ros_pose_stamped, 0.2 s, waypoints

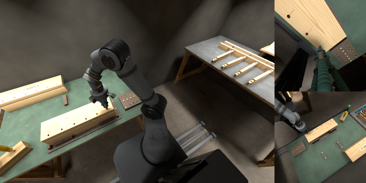R 470 139 184, 0 -1 -100, 100 0 0, 7. Base. Camera 6 133 866, 55 -30 -78, -48 -88 0
pose: {position: {x: 0.4696, y: 0.1385, z: 0.1844}, orientation: {x: 0.707, y: 0.707, z: -0.003, w: 0.000}}
gripper: {position: 0.0074}
base: {forward: 0.0000, left: 0.0000, turn_left: 0.000}

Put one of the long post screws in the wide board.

pose: {position: {x: 0.4697, y: 0.1386, z: 0.1784}, orientation: {x: 0.707, y: 0.707, z: -0.003, w: 0.000}}
gripper: {position: 0.0000}
